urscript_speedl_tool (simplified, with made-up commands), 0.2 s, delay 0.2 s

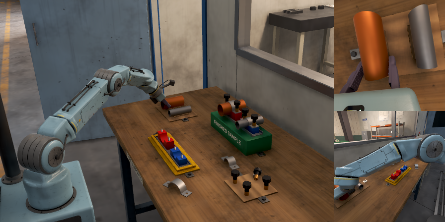R -36 738 1720, 55 81 20, 35 -1 -94, 53. Base. Camera 774, -2 41 91, 100 6 0

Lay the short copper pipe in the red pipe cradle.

speedl(in_tool([0.089, 0.009, -0.132, 0.00, 0.00, 0.00]), a=5)
rq_move(101)
set_base([0.000, 0.000, 0.00])
